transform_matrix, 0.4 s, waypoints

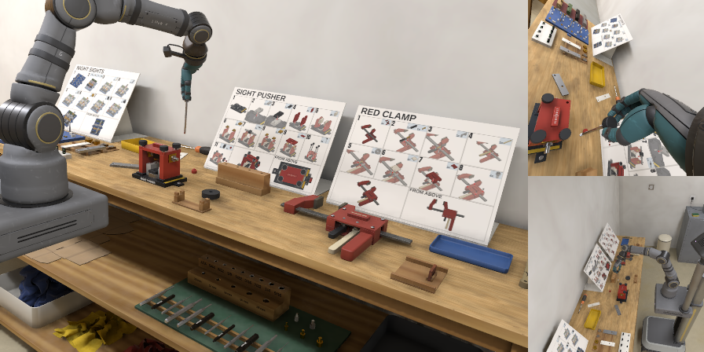R 526 1 256, 0 0 -100, 65 76 0, 17, tips 13 24 104, 20 54 105, 6 54 106. Base. Camera -444 -924 422, 80 53 -28, 57 -82 7
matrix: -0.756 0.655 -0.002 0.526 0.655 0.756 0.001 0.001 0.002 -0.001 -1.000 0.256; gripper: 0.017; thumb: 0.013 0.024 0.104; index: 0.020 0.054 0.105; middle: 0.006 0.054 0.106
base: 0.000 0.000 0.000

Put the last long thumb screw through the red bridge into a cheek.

matrix: -0.919 0.394 -0.004 0.502 0.394 0.919 0.003 0.085 0.005 0.001 -1.000 0.234; gripper: 0.002; thumb: 0.014 0.037 0.100; index: 0.019 0.047 0.103; middle: 0.005 0.046 0.103
